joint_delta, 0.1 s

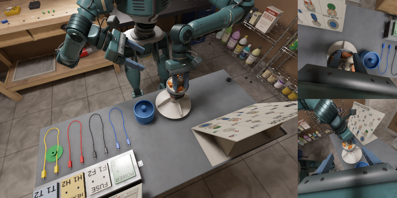R joints 27 45 -6 126 -88 82 -21, 408 -151 352, 27 78 -56, 94 -33 0, 88. L joints 82 15 -88 97 -119 85 79, 494 -10 220, 38 -4 -93, -7 -100 2, 37. Torso joints 441. Base. Camera 792 -253 676, -53 17 -83, 35 94 -3

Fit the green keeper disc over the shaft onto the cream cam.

R449518536494491481487496 L517505514523518522506500
